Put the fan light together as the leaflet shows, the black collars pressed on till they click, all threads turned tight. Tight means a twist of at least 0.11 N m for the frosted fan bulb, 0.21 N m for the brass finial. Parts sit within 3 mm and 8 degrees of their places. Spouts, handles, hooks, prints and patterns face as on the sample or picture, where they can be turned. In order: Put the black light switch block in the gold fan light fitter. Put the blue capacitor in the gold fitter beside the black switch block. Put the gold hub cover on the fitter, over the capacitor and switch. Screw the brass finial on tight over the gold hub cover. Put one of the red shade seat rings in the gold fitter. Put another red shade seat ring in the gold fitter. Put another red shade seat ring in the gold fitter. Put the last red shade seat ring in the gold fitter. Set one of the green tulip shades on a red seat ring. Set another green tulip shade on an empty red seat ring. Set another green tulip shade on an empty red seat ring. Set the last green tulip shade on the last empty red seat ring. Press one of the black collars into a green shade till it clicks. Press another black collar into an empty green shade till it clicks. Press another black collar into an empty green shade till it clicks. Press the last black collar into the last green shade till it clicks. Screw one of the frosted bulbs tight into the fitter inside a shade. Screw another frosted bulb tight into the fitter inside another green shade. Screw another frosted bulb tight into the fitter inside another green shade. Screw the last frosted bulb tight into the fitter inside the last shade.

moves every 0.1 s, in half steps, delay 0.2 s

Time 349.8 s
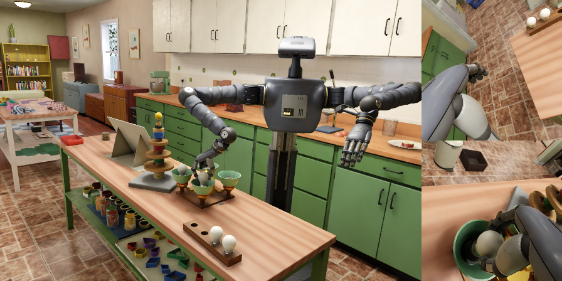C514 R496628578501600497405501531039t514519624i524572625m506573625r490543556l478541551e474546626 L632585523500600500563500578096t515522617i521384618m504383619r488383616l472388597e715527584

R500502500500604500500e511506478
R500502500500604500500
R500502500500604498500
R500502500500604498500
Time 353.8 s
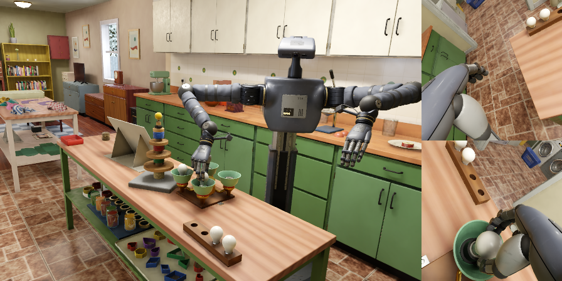C514 R496628578500600500470500405045t515517624i524576625m506577626r490540566l478539559e469545666 L632585523500600500563500578096t515522617i521384618m504383619r488383616l472388597e715527584

Rt500507499i499499499m500498498r500500498l501500499
R500500502500510500500t500512498i499497499m500496498r500500497l501500497
R500500502502544500500r500500497
R500500500502580500500i499495500m500494499r500500497l501500497
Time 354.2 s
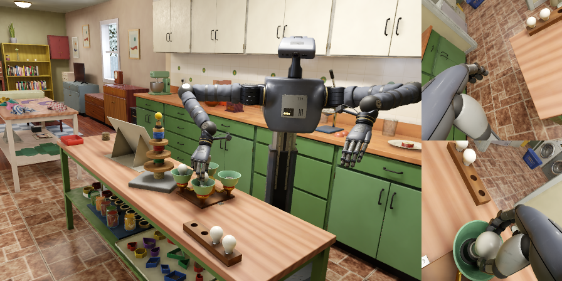C514 R496628578500600500469500405043t515517624i524575625m506575625r490540565l479539559e469545666 L632586523500600500563500578096t515522617i521384618m504383619r488383616l472388597e715527584

R500500498500598500500i499494499r500500497
R500500500500602502500r500500497l501500498e503500386
R500500500500604502500t501509499r500500497l500500498
R500500500502604502500
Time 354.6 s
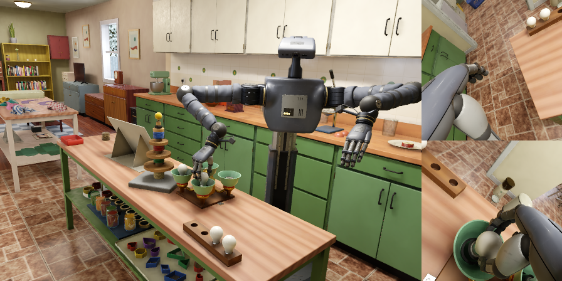C514 R496628578501600500422501437042t515518624i524575625m506575625r490540561l479539555e469546654 L632586523500600500563500578096t515522617i521384618m504383619r488383616l472388597e715527584

R500500502502604500500r500501497l500501498e524502403
R500500502500604500500
R500500500500604500500
R500500500502604500500r499501499l500501499
